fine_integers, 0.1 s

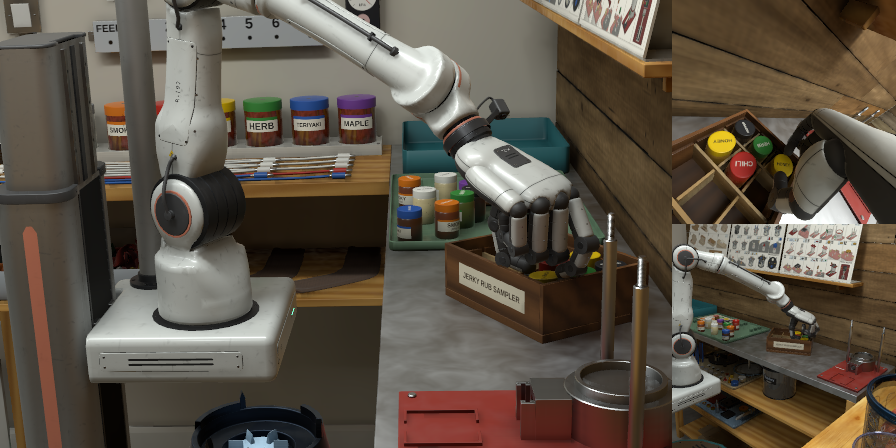R 565 -283 70, 12 -2 -99, 72 -69 10, 19, tips 24 38 156, 24 94 157, 9 64 90, -14 61 80, -32 59 73. Base. Camera 410 -1591 509, -8 96 -26, 100 7 -4
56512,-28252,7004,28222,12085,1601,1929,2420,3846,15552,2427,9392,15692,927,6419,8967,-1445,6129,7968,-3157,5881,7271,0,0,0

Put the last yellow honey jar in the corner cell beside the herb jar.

56451,-28207,6724,28275,12087,1560,384,2529,5548,14891,2714,7796,14998,927,6421,8958,-1461,6151,7967,-3070,5878,7327,-10,-1,3
